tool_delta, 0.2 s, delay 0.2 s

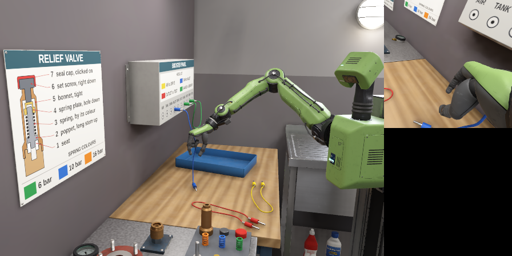R 19 434 1439, -15 96 -22, -95 -21 -25, 17, tips 15 25 124, 15 69 125, 7 44 74, -10 40 65. Base. Camera 599, 0 22 98, 100 -1 0

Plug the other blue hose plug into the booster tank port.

R493492542500501500501t500500500i500500500m500500500r500500500 B500500500
